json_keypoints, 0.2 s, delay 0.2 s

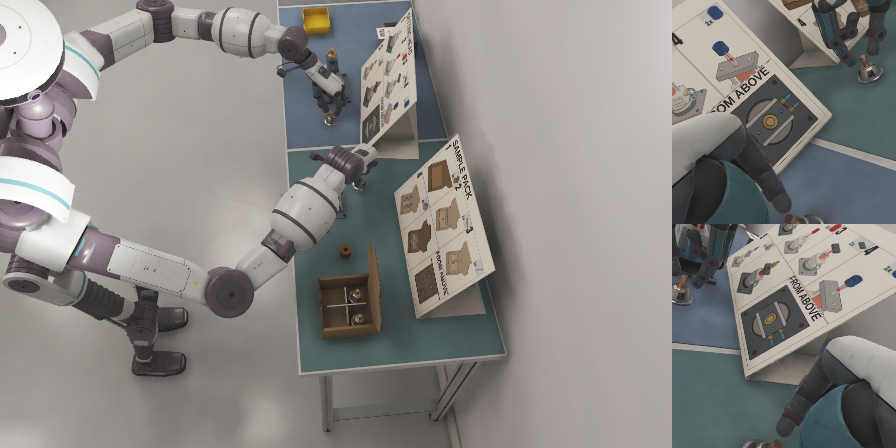R 844 121 53, 7 8 -99, 64 76 10, 7, tips 21 38 153, 24 78 155, 9 54 93. L 777 406 51, 9 -6 -99, -86 50 -10, 7, tips 22 -38 153, 24 -78 155, 9 -54 93. Base. Camera 659 -893 1393, 6 53 -84, 100 -10 0
{"right": {"points": [835.5, 111.2, 172.7, 834.9, 110.4, 52.0, 852.3, 131.0, 54.8], "thumb": [21.2, 38.4, 153.2], "index": [23.7, 77.8, 155.4], "middle": [8.9, 54.1, 92.7]}, "left": {"points": [766.3, 412.5, 170.7, 764.9, 412.4, 49.9, 788.3, 398.9, 52.7], "thumb": [21.5, -38.5, 153.0], "index": [23.5, -77.7, 155.1], "middle": [8.8, -54.3, 92.5]}, "base": [0.0, 0.0, 0.000]}

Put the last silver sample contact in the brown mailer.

{"right": {"points": [835.1, 113.0, 164.7, 836.6, 114.7, 44.3, 849.7, 130.4, 46.4], "thumb": [21.3, 45.2, 153.3], "index": [24.7, 67.6, 155.6], "middle": [8.9, 54.1, 92.8]}, "left": {"points": [766.0, 410.6, 163.2, 767.7, 408.7, 42.8, 785.2, 398.6, 44.9], "thumb": [21.6, -43.6, 153.0], "index": [24.7, -69.7, 155.2], "middle": [8.8, -54.0, 92.2]}, "base": [-0.1, 0.2, 0.000]}
